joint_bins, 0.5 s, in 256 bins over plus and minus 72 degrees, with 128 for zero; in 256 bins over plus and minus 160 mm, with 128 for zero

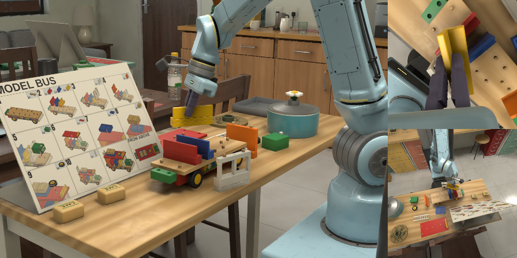R joints -50 13 -52 120 22 55 83, 469 87 187, 18 28 -94, 84 -54 0, 6. Torso joints 432. Camera -273 1010 485, 59 -76 -28, -79 -62 0

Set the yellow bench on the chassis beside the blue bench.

119 136 106 133 140 111 172 0 128
